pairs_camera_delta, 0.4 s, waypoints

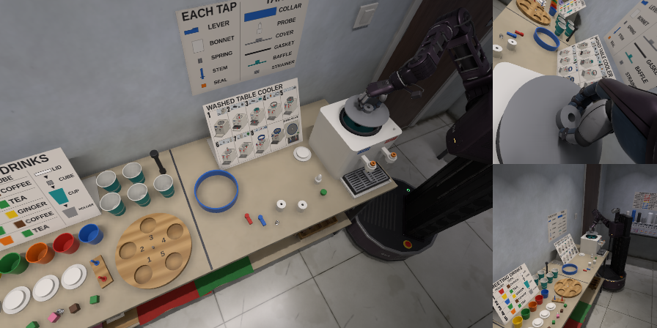R 457 -214 969, -2 53 85, -99 -10 3, 29, tips 13 17 105, 20 59 105, 5 58 105, -9 37 47, -18 35 43. Base. Camera 988, 2 -53 -85

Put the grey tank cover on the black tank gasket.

position x=-4 y=+25 z=+39 grip=-15 thumb thumb_x=+2 thumb_y=+22 thumb_z=-6 index index_x=-1 index_y=-10 index_z=-3 middle middle_x=+0 middle_y=-9 middle_z=-3 ring ring_x=+0 ring_y=+0 ring_z=+0 little little_x=+0 little_y=+0 little_z=+0 | base forward=+0 left=+0 turn_left=+0.0
